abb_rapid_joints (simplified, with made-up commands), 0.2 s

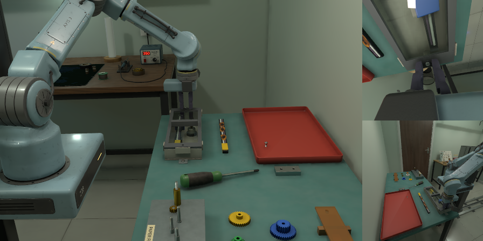R joints -79 56 -53 99 37 63 80, 433 383 55, 0 0 -100, -100 6 0, 18. Torso joints 450. Base. Camera 481 -853 498, -6 93 -37, 100 4 -5
MoveAbsJ [-78.7,56.0,-52.5,99.1,37.1,63.1,79.6], v10, fine, tool0;
g_MoveTo 17.7;
Set_torso [449.5];
Set_base [0.0,0.0,0.0];

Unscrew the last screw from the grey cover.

MoveAbsJ [-82.4,60.4,-60.7,99.9,41.9,70.0,101.9], v200, fine, tool0;
